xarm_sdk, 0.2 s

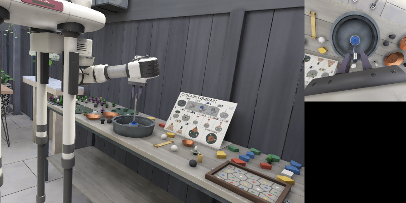R 621 -16 230, 0 1 -100, -50 86 0, 30. Base. Camera -300 -1004 446, 73 67 -17, 69 -72 11
arm.set_servo_cartesian([621.5, -15.8, 230.1, 179.8, 0.4, -149.8])
arm.set_gripper_position(231)
base.move(0.0, 0.0, 0.0)

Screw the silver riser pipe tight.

arm.set_servo_cartesian([621.6, -15.6, 230.1, 179.8, 0.4, -149.9])
arm.set_gripper_position(0)
base.move(-0.1, 0.0, 0.0)
